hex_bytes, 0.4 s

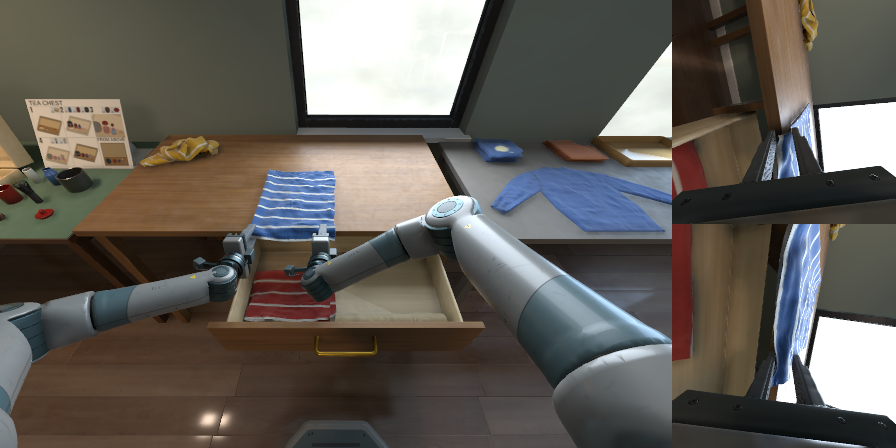R -42 626 579, 0 31 95, 0 -95 31, 30. L -282 626 578, 0 31 95, 0 -95 31, 30. Base. Head 0 45. Camera 1432, 0 71 70, 100 0 0

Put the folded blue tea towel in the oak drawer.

7FE7F47E77E8808817FFA7FE8037F0800800800D7A800800800800800
